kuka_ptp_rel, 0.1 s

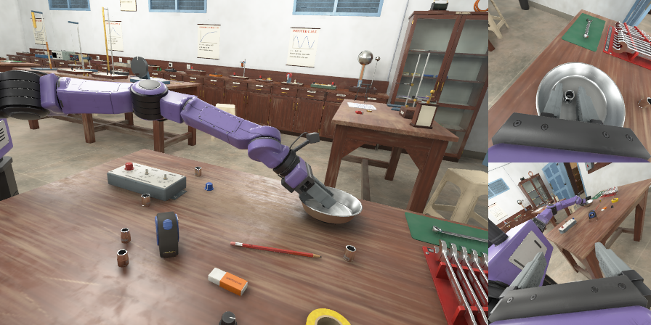R joints 121 83 76 117 146 84 -80, 376 -170 274, -18 95 -25, 96 11 -24, 94. L joints 118 85 42 47 63 33 33, 440 913 34, 42 70 -58, 86 -51 0, 28. Torso joints 653. Base. Camera 892 468 340, -85 39 -36, 39 92 8

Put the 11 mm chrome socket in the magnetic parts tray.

L: PTP_REL {A1 2.07, A2 0.68, A3 0.82, A4 0.70, A5 -1.90, A6 2.11, A7 -1.58}
